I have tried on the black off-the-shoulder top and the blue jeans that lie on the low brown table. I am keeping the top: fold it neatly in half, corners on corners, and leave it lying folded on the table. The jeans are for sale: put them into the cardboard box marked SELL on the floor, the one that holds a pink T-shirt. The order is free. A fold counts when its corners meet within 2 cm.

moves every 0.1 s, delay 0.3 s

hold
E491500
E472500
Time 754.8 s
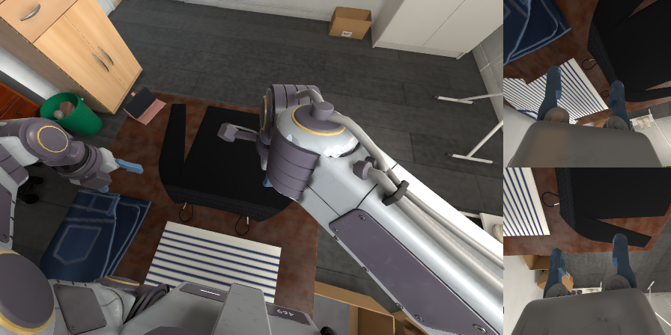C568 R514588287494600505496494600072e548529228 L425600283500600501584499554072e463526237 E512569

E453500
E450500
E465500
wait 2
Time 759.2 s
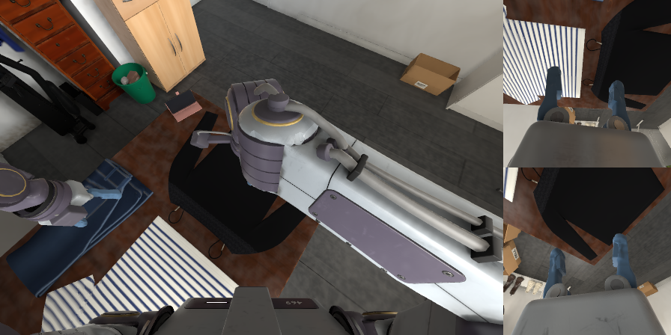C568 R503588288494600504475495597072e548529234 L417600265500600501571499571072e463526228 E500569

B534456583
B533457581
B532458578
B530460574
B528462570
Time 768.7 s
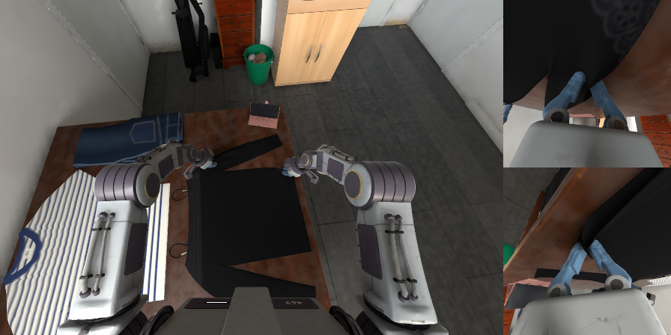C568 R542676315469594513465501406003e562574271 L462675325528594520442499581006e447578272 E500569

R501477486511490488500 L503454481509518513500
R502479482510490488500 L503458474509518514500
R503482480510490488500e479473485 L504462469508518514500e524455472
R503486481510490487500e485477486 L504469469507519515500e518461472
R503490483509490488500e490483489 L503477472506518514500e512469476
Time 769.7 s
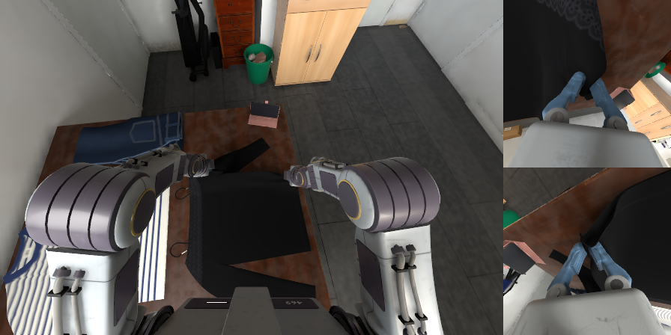C568 R543662305490594533496533406003e548554263 L464649310508593535491466594006e464547258 E500569

hold
hold
hold
hold
hold
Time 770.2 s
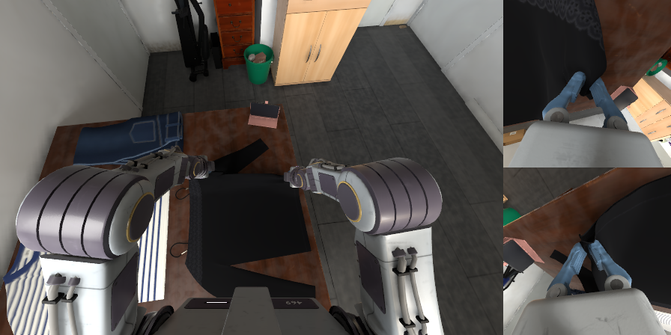C568 R544662305491594534498534406003e547554263 L464649309507593535494465594006e465546257 E500569

hold
B494497504
B485492512
B474486521
R501501496 B465480528
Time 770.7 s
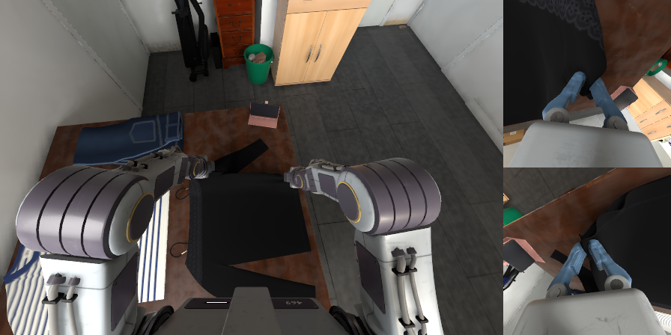C568 R544662305491593535498535406004e547554263 L464649309507593535494465594006e465546257 E500569

B457475535
L501500498 B450471540
B446468544
B444466546
B444466547
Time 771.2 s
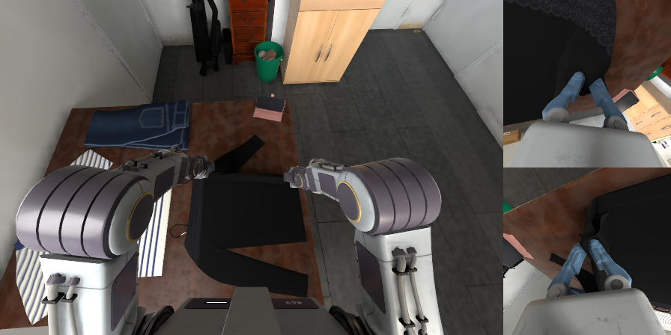C568 R543662305491593534498534406004e547554263 L464649309507593535494465594006e465546257 E500569

B445468545
B449470542
B454473537
B462478531
R500500501500500500500 B471483524
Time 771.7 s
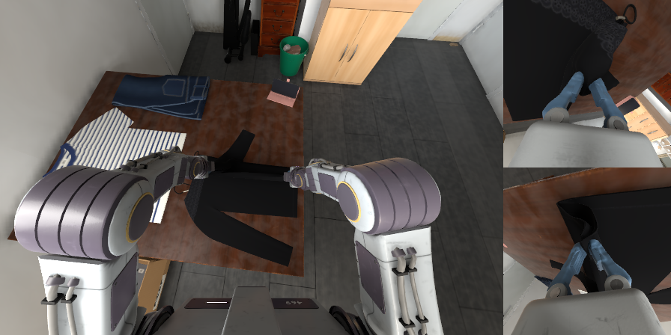C568 R544662305491593534498534406004e547554263 L464649309507593535494465594006e465546257 E500569

B481489516
B491495508
hold
R500499503
hold
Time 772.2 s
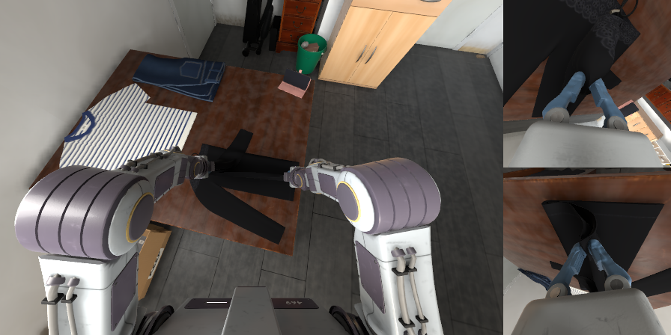C568 R544662305491593535498535406004e547554263 L465649309507593535494466594006e465546257 E500569

hold
hold
hold
hold
hold
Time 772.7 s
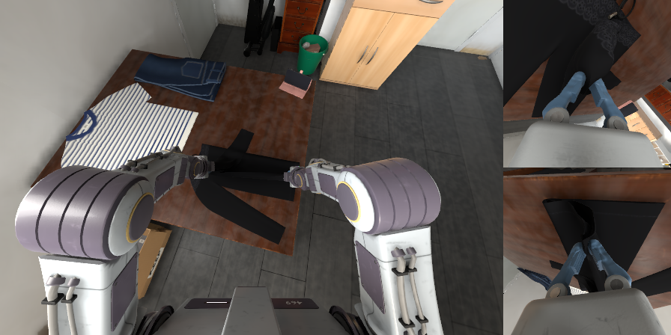C568 R544662305491593535498535406004e547554263 L464649309507593535494465594006e465546257 E500569

L500500500
hold
hold
hold
hold
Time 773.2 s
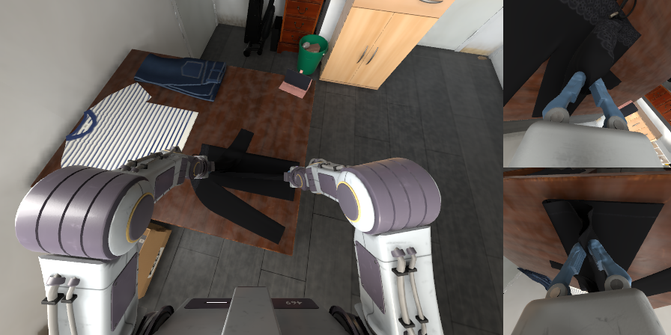C568 R544662305491593535498535406004e547554263 L464649309507593535494465594006e465546257 E500569

hold
hold
hold
hold
hold
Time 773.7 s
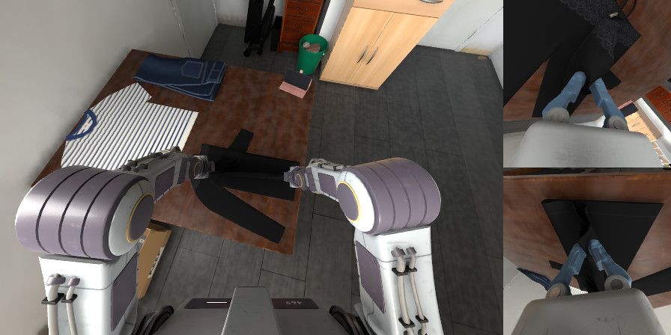C568 R544662305491593535498535406004e547554263 L464649309507593535494465594006e465546257 E500569

hold
hold
hold
hold
hold
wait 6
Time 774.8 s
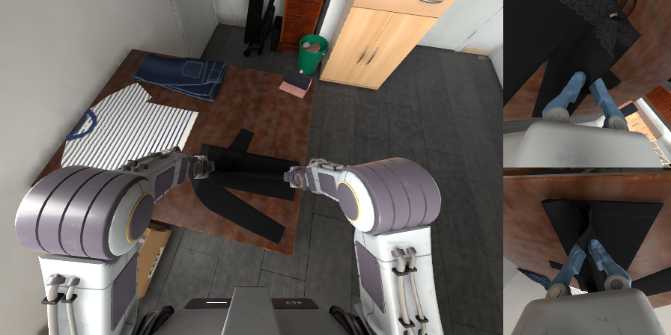C568 R544662305491593535498535406003e547554263 L464649309507593535494465594006e465546257 E500569

hold
hold
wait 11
R500500500
hold
hold
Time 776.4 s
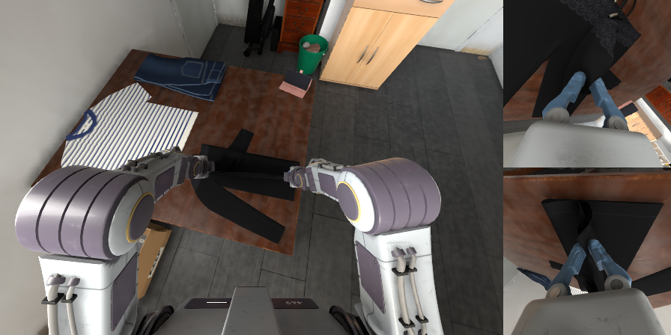C568 R544662305491593535498535406004e547554263 L464649309507593535494465594006e465546257 E500569

hold
hold
hold
hold
hold
hold
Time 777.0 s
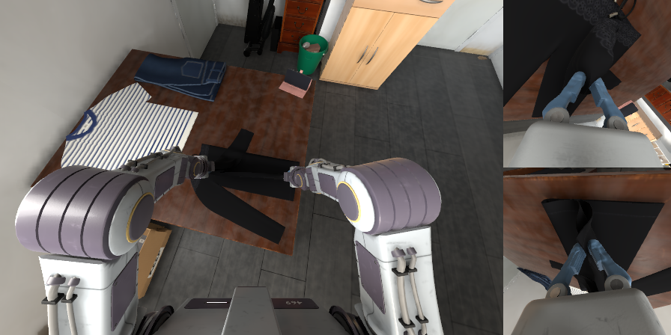C568 R544662305491593535498535406004e547554263 L464649309507593535494465594006e465546257 E500569

hold
hold
hold
R500500500
hold
